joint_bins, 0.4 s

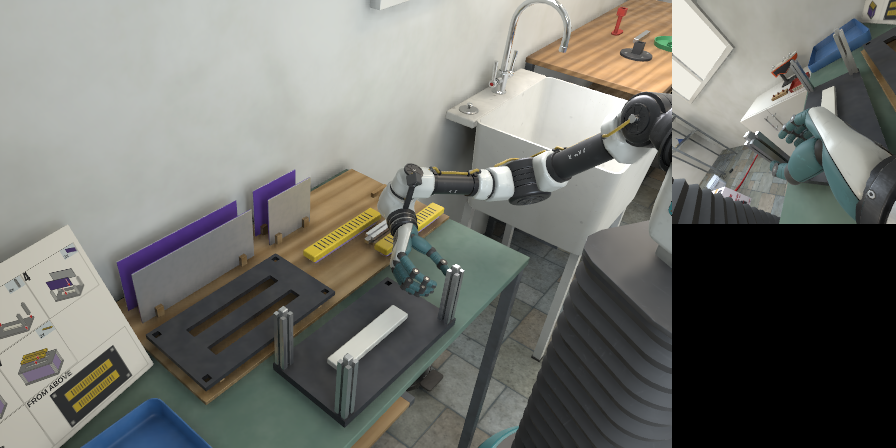R joints 12 39 92 115 -82 5, 409 -202 967, -46 85 -26, 88 47 -1, 38, tips 15 20 124, 21 73 126, 4 73 126, -13 73 121, -28 76 109. Torso joints 380. Base. Camera 905 555 1742, -28 -75 -60, -95 32 4

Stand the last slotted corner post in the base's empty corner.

126 146 139 104 125 157 100 128 128 128 128 128 128 128 128 128 128 128 128 128 128 128 128 128 128 128
